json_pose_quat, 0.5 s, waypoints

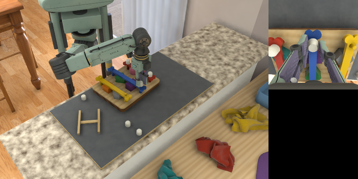R 577 211 113, 0 0 -100, 52 -86 0, 22. Base. Camera 1500 -88 954, -71 20 -68, 28 96 0
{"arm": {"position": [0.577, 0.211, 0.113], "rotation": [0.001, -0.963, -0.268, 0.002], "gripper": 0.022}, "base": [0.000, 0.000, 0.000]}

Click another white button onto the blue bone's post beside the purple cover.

{"arm": {"position": [0.577, 0.211, 0.102], "gripper": 0.000}}
